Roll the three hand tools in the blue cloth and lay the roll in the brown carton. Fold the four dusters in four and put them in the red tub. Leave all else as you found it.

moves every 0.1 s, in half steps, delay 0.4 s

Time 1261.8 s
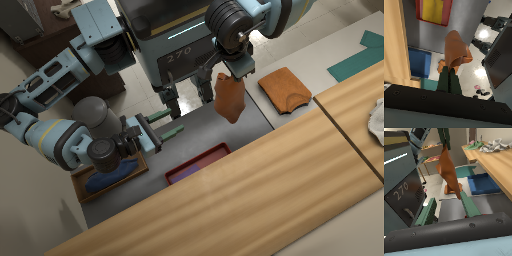C568 R479655322579526555557500418054e365642323 L521638343519598509454500589003e575591381

hold
hold
hold
hold
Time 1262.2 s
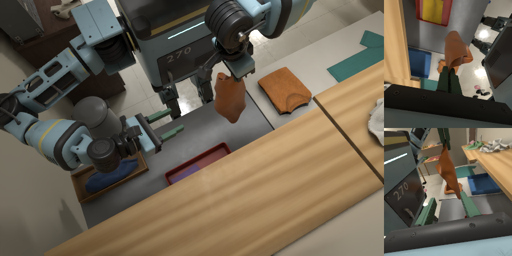C568 R479655322579526555557500418054e365642323 L521638343519598509454500589003e575591381

hold
hold
hold
hold
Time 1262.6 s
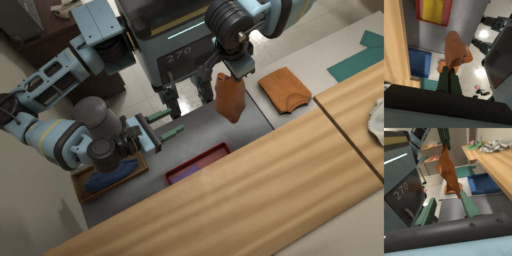C568 R479655322579526555557500418054e365642323 L521638343519598509454500589003e575591381

hold
hold
hold
hold
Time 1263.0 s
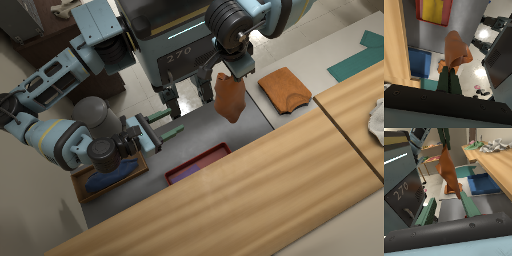C568 R479655322579526555557500418054e365642323 L521638343519598509454500589003e575591381

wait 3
R503496500499500502500 L499500502501488498500
R507490501497502503500 L500500503501476498500
R509488502496504505500 L500500503500472500500
R509488502498504506500 L500500503499470502500
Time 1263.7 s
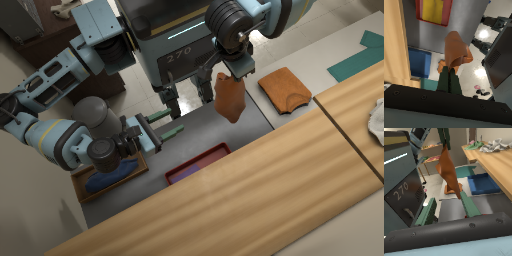C568 R479655322579526555557500418054e365642323 L521638343519598509454500589003e575591381

R509490502498504506500 L502500501500470500500
R509490502 L502500501502470501500
R509490502497502503500 L500500503500470500500
R510490501496504505500 L500500503500470500500e501490508
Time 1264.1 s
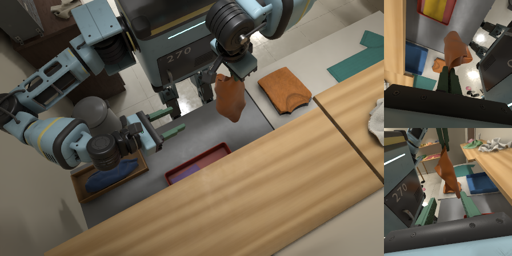C568 R480653322579530553555500417054e365642323 L521639344517598512440500580003e575591382

R512490502496504505500 L500500503500472500500
R510490503497502503500 L500500503500472500500
R510492503497502503500 L500500503500470500500
R510492503498504506500 L500500503500470500500
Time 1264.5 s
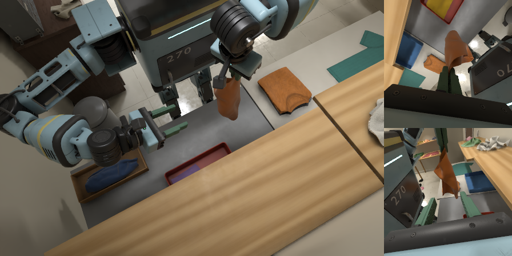C568 R483651322580533551554500416054e366641321 L521639344514598516423500564003e575590382

R513492503498504506500 L500500503500472500500
R513492503497504503500 L500500503500472500500e501490508
R513492503497504503500 L499500502500470500500
R512492502496502505500 L499498502500470500500
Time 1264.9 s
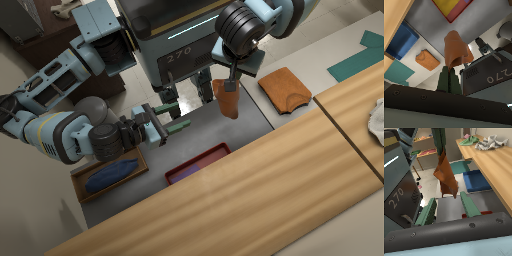C568 R485649323580536548552500415054e368640320 L521639345510598519412500548003e575589384

R512496502498502506500 L502502501500470500500
R513492503498504506500 L502500501500470500500
R513492506 L500500503500472500500
R515494504497504503500 L499500504500472500500e500488516
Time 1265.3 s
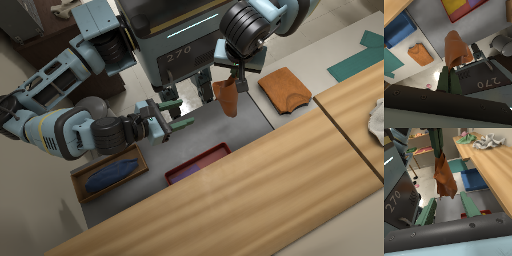C568 R488647324580541545549500413054e370638319 L521638346505598521403500524003e575587386

R515494504496504505500 L500500503500470500500
R515494504498502506500 L500498503498470499500
R515494504498502506500 L500498503498472499500
R515496504499504504500 L500500503500472500500
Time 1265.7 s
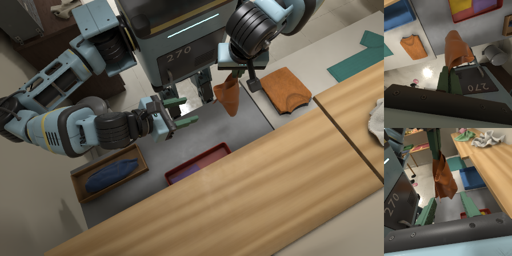C568 R491646324579544543547500412054e372636316 L521639346501598521400500502003e577586387

R516494506497504503500 L499500502500470500500e515506507
R517494504496504505500e517486489 L500500503500470500500
R519496505498504506500e519482490 L502500501500470500500e513506506
R518492507497504503500 L500496503499472502500
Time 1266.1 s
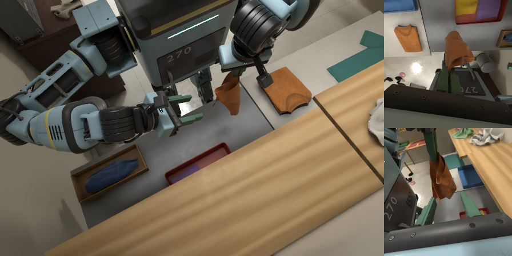C568 R494645325578548540545500411054e375634314 L522639347496598521402501480003e577584390

R519500505499502504500 L500504503502472501500e516508506
R517496504498502506500 L502500501500470500500e516510503
R517494504498504506500 L502500501498470499500
R520494507497504503500 L500500503500472500500
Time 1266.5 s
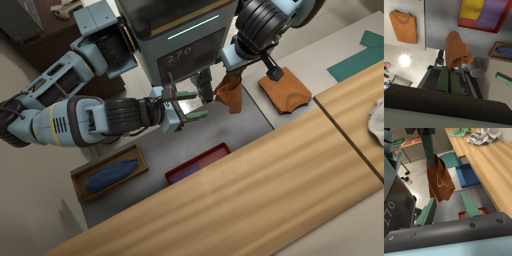C568 R498643327577552536543500410054e379631311 L521638347492598519409500458003e579584392

R520498507497504503500 L500502503500472500500
R518496507498504506500 L502500501500472500500e509502508
R510498503 L500498500500482500500
L500500500
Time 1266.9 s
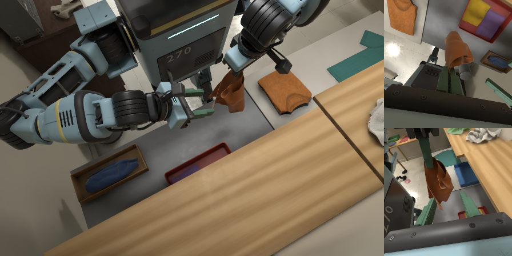C568 R502643328576555534540500409054e383628309 L522638347488598516421500439003e582585393

R500498500
hold
hold
hold
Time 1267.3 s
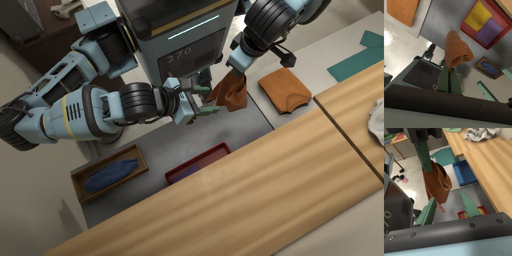C568 R505642329575558532539500408054e388626307 L522639348485598514432500427003e584586395

hold
hold
hold
hold
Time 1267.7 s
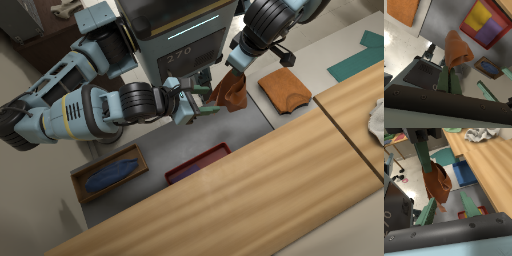C568 R505642329575558532539500408054e388626307 L522638348485598514432500427003e584585395

hold
hold
hold
hold
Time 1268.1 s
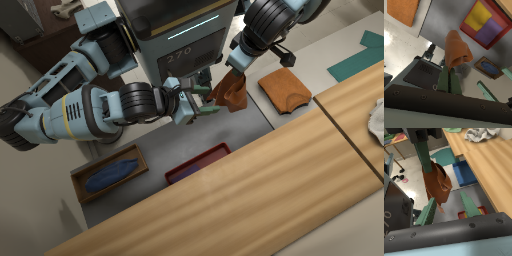C568 R505642329575558532539500408054e388626307 L522639348485598514432500427003e584585395

hold
hold
hold
hold
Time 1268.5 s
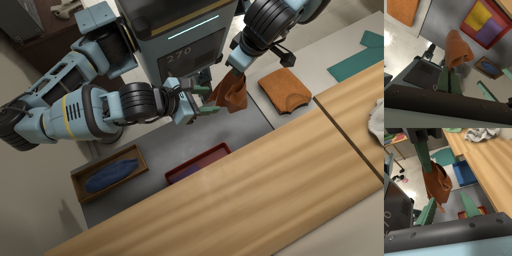C568 R505642329575558532539500408054e388626307 L522639348485598515432500427003e584585395

hold
hold
hold
hold
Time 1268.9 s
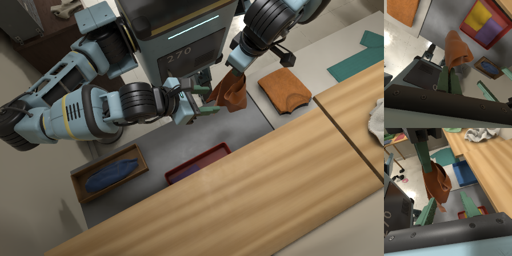C568 R505642329575558532539500408054e388626307 L522639348485598514432500427003e584585395

hold
hold
hold
hold
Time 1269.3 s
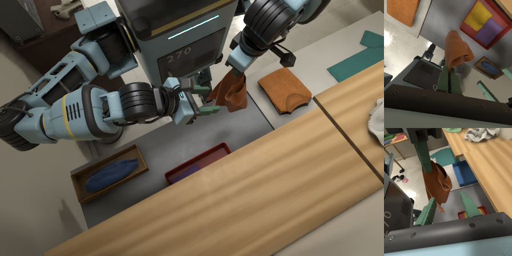C568 R505642329575558532539500408054e388626307 L522639348485598514432500427003e584585395

hold
hold
hold
hold
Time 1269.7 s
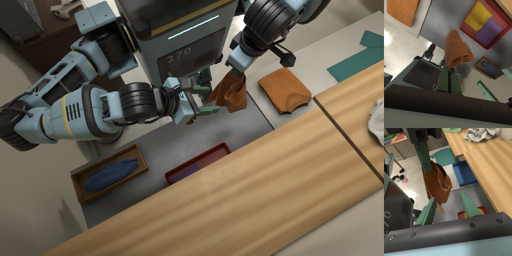C568 R505642329575558532539500408054e388626307 L522639348485598514432500427003e584585395

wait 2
R510510503500500500505
R521520510500502500500
R525522511
R525520511500504497500
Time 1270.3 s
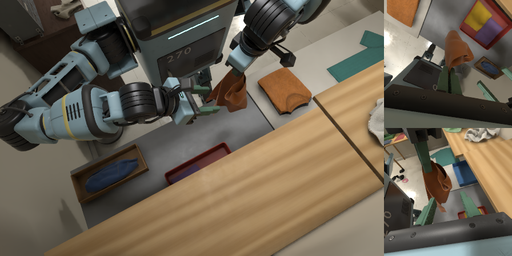C568 R505642329575558532539500408054e388626307 L522639348485598514432500427003e584585395

R524522509e518492494
R524520509500502500500
R525520511500504500500
R525522511
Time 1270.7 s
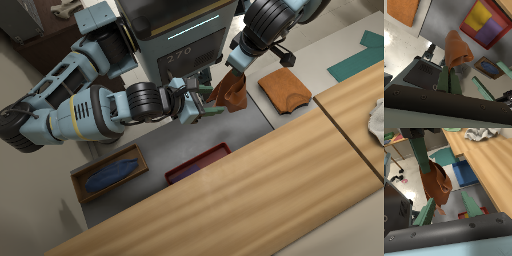C568 R509645330575558531538500407059e391626305 L522639348485598515432500427003e584585395

R524522509501502498500
R524520509501504498500
R524520509
R522520511500502500500
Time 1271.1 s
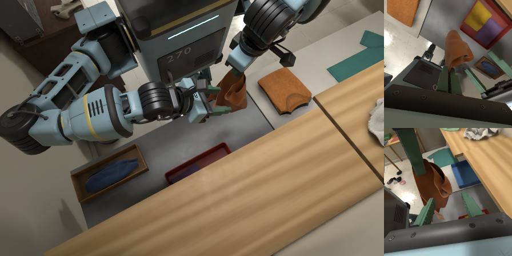C568 R514650333577557529535500406059e396624304 L522638348485598514432500427003e584585395

R513514506
hold
hold
hold
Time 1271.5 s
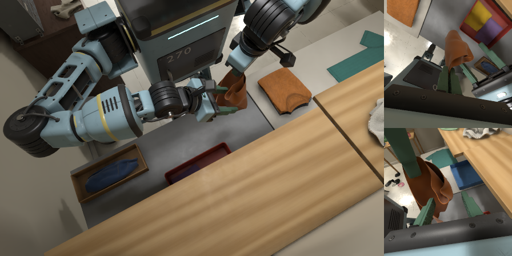C568 R519654335578556528533500406059e401624302 L522639348485598515432500427003e584585395

hold
hold
hold
hold
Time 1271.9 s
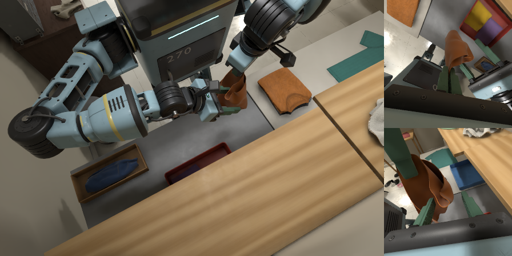C568 R521657336578557527533500406059e403623301 L522639348485598514432500427003e584585395

hold
hold
hold
hold
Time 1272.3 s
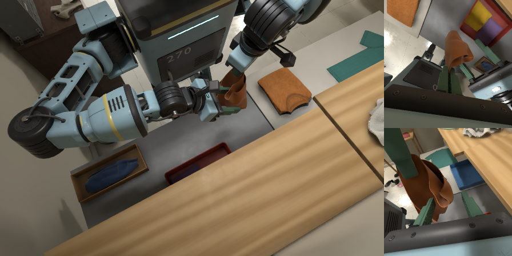C568 R521657336578557527533500406059e403623301 L522639348485598514432500427003e584585395

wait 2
R502496501502500491494
R502494501506498484500
R502494501507496482494
R502494501506494484500
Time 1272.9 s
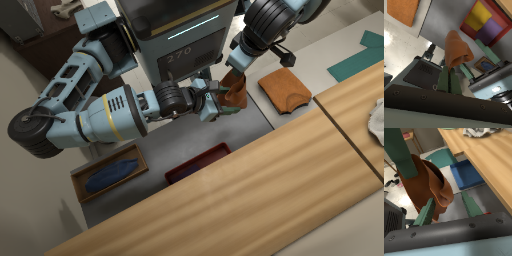C568 R521657336578557527533500406059e403623301 L522639348485598514432500427003e584585395

R503494503506494484494
R503494503507496482500
R500494503507496482494
R499492502506496484500
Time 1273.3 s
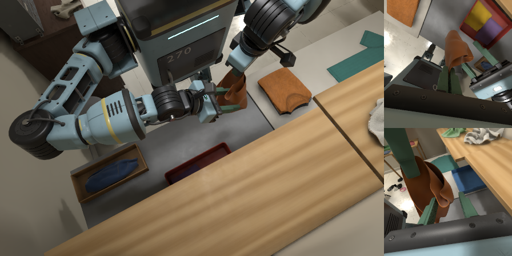C568 R521656336582548530534500406047e401628301 L522639348485598514432500427003e584585395

R500496500503498490494
hold
R502500501500500500494
hold
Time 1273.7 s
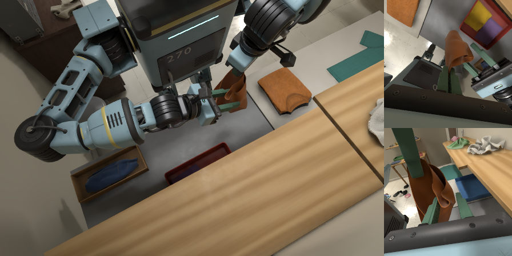C568 R522654336586537535537500407036e398635301 L522639348485598514432500427003e584585395

R500500500500500500494
R500500500
Re500496500
hold
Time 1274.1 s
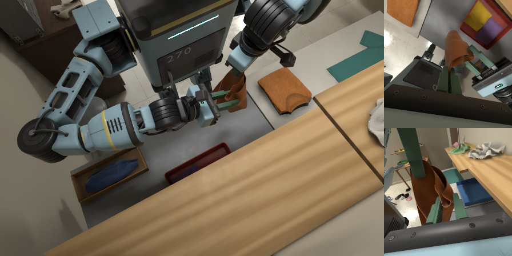C568 R522654336588531536538500408023e398638301 L522638348485598514432500427003e584585395

hold
hold
hold
L504500501500512500500
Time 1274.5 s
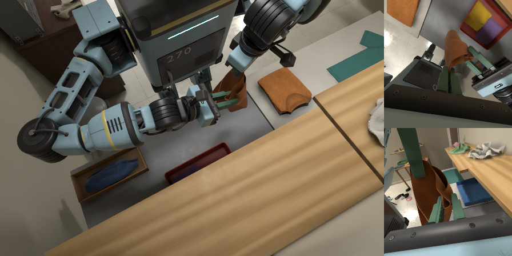C568 R522654336588531536538500408017e398638301 L522639348485598514432500427003e584585395

L506500502500524500500
L507500501500530500500
L507500501500530500500
L507500501500528500500
L507500501500530500500
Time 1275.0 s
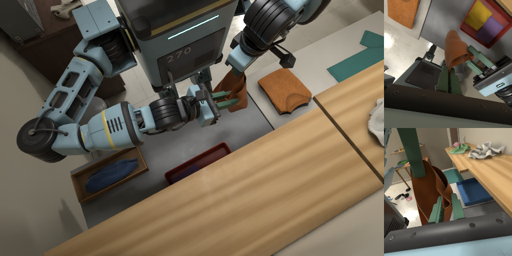C568 R522654336588531536538500408017e398637301 L522639348486598515427500432003e584586395

L507498501500530500500
L507500501498530499500
L507500501498528499500
L507500501500528500500e498502496
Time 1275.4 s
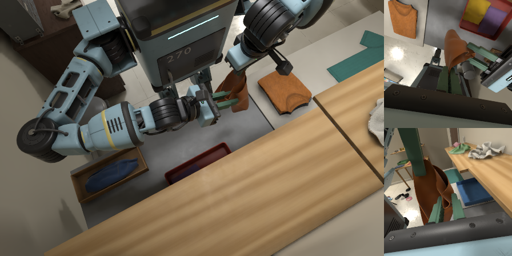C568 R522654336588532536538500408017e398637301 L524639348490598518414500449003e585588392

L508500499500530500500
L507500498500530500500
L507502498500530500500
L508500499500528500500
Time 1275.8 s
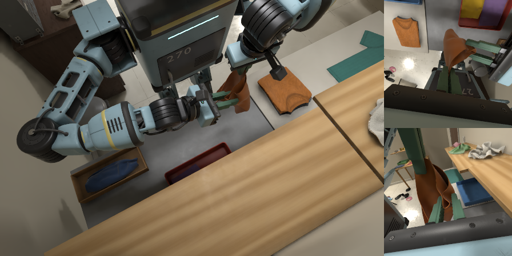C568 R522654336588531536538500408017e398637301 L525638348494598519405500470003e585590391

L507500501500528500500
L506500500500530500500
L507500498500530500500
L508500496500528500500
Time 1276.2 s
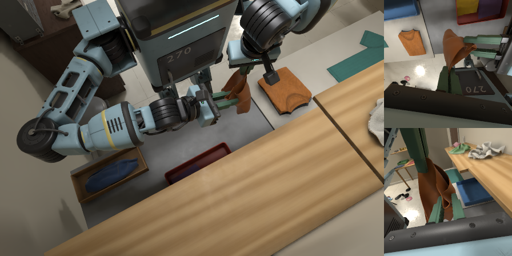C568 R522654336588531536538500408017e398637301 L527639348498598520401500490003e585592389

L508500496500530500500e498500499
L507500498500530500500
L507498498499528502500
L507500498499528502500
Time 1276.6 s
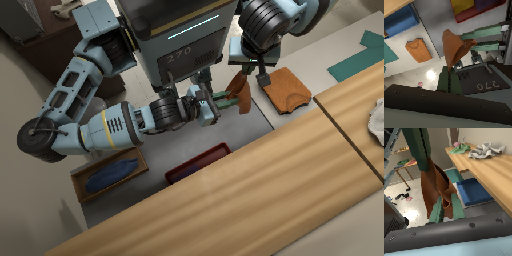C568 R522654336588531536538500408017e398637301 L529639348503598519401500515003e585594387

L508500496500530500500
L507500495500530500500e497496500
L507500495500530500500e496488507
L507500495498530499500e496488507
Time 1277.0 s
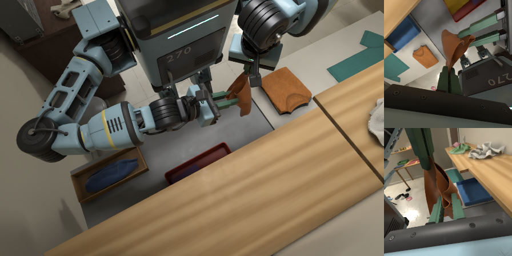C568 R522654336588531536538500408017e398637301 L530638347506598518406500534003e585595387

L507498495497528500500
L508502496500528500500e503500503
L509500495500530500500e496488507
L508500494500530500500e498492506
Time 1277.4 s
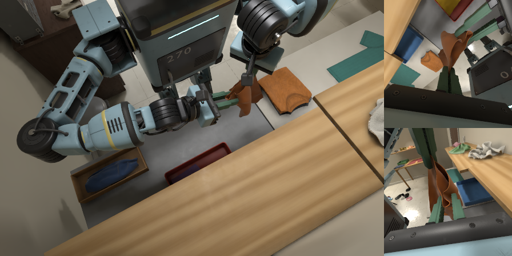C568 R522653336588531536538500408017e398637301 L532638346510598516418500557003e585595387

L507498495500528500500e502500501
L507498495499528502500e506506500
L508502494499530502500e503500503
L506500492500528500500e497486510
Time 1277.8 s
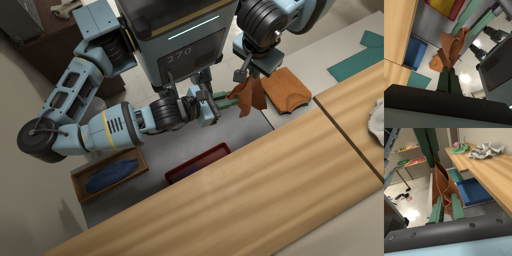C568 R522654336588532536538500408017e398637301 L534639345514598512433500574003e585593388

L503498497500516500500e495486509
hold
hold
L501500498
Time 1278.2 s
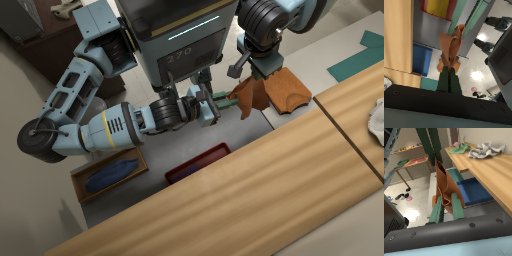C568 R522654336588532536538500408017e398638301 L536639344515598509451500587003e586593388

hold
hold
hold
hold
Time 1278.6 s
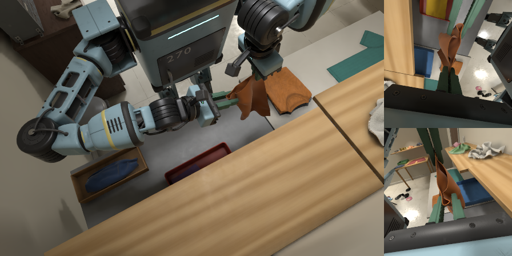C568 R522654336588531536538500408017e398637301 L536639343516598508454500589003e585592389

hold
hold
hold
hold
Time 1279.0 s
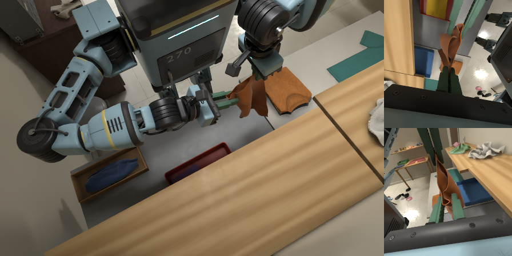C568 R522654336588531536538500408017e398637301 L536639343516598508454500589003e585592389

hold
hold
hold
hold
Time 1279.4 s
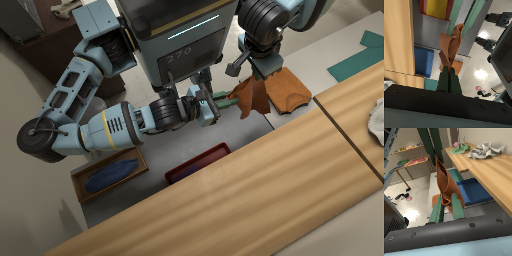C568 R522654336588531536538500408017e398637301 L536639343516598508454500589003e585592389

hold
hold
hold
hold
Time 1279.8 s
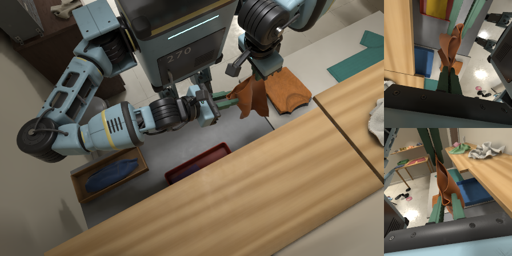C568 R522654336588531536538500408017e398637301 L536639343516598508454500589003e585592389

hold
hold
hold
hold
